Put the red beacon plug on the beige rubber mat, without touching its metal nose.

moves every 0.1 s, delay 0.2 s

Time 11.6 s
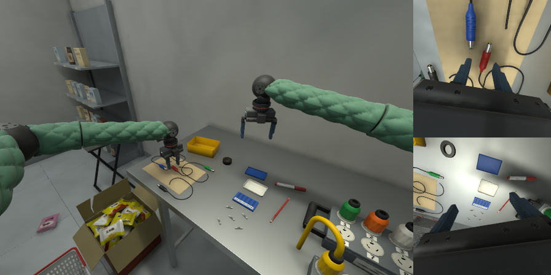C529 R556589413500600500600500492110e648551328 L457641431501600500573500568055e366557347

L500458499e507487504
L500462500e506489503
L500473499
hold
hold
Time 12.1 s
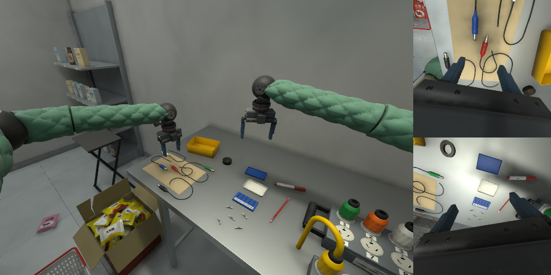C529 R555590413500600500600500492110e648551328 L457620431501600500573500568069e364547345

L500499499
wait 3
L501497498
hold
L500497498
hold
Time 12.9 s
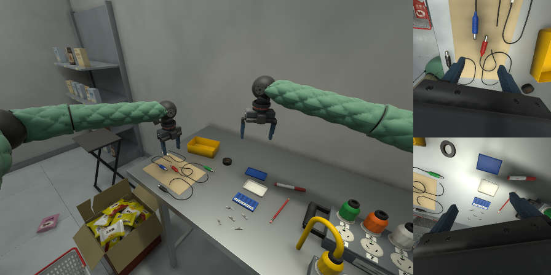C529 R556590413500600500600500492110e649551328 L457619431501600500573500568069e364546345

hold
hold
hold
hold
hold
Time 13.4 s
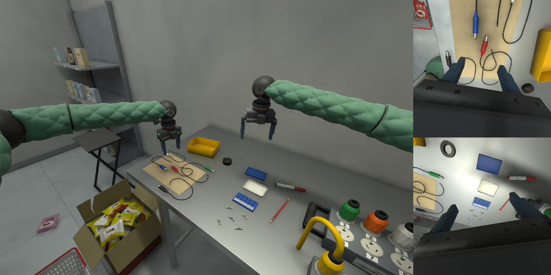C529 R556590413500600500600500492110e649551328 L457619431501600500573500568069e364546345

hold
hold
hold
hold
hold
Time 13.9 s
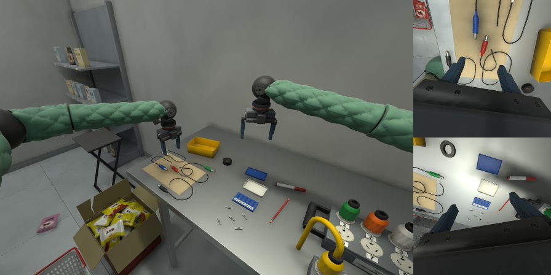C529 R556590413500600500600500492110e649551328 L457619431501600500573500568069e364546345

done
